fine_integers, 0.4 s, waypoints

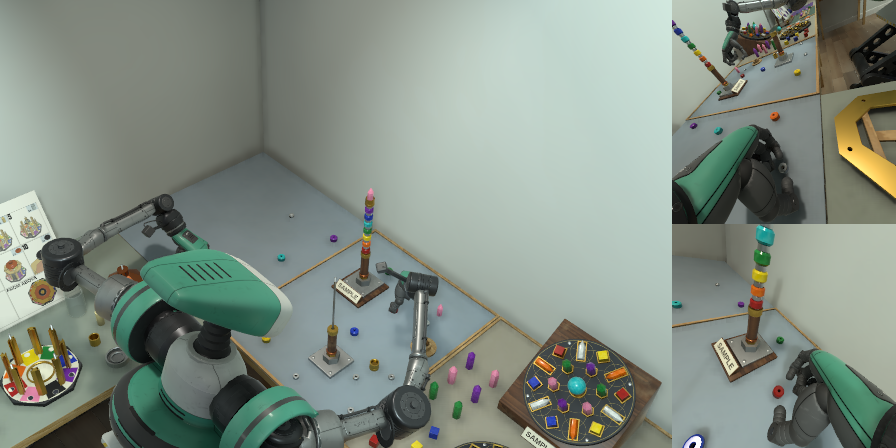R 683 8 827, -17 26 -95, 85 53 -1, 24, tips 17 20 106, 17 74 108, 6 44 74, -10 40 66, -21 40 59. L 360 472 775, -17 -10 -98, -50 87 0, 15, tips 17 -25 107, 18 -68 108, 7 -43 74, -10 -40 66, -22 -39 60. Base. Camera -414 -885 2257, 54 55 -64, 74 -68 4
68265,834,82653,-13903,-24889,-2162,2435,1651,1976,10647,1680,7438,10793,574,4383,7412,-952,3999,6591,-2098,3951,5942,36025,47238,77483,7612,-28486,819,1542,1709,-2529,10693,1751,-6807,10773,652,-4336,7424,-992,-4046,6593,-2154,-3921,5961,0,0,0

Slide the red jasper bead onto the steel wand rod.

69485,2455,78109,-14232,-24774,-2258,2464,1661,1916,10656,1683,7443,10789,572,4384,7422,-954,4003,6591,-2080,3950,5954,36033,47239,77497,7622,-28483,823,1527,1712,-2523,10694,1752,-6804,10777,583,-4341,7400,-998,-4070,6562,-2063,-3893,5929,-19,-1,0
